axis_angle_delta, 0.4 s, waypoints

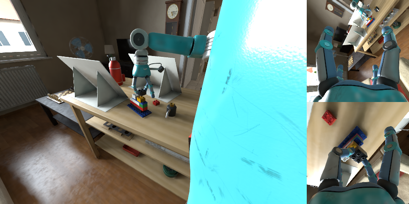R 402 -447 135, 1 3 -100, 28 96 3, 25, tips 0 -17 122, 77 0 121, 0 21 122, -76 0 121. L 421 310 407, 13 -96 -26, -96 -7 -26, 126, tips 0 73 123, 73 0 123, 0 -73 123, -73 0 123. Base. Head -60 30. Camera 122 -78 340, 44 -75 -50, -86 -51 0

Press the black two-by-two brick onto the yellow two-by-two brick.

right position: 1.5 -0.8 -1.4; rotation: -0.13 -0.22 -0.97 1.5; gripper: 1.1; thumb: 0.0 2.4 -1.5; middle: 0.0 -3.5 -2.4; ring: 0.0 0.0 0.0
left position: 0.0 0.0 0.0
base: 0.0 0.0 0.0
head: 0.1 0.0
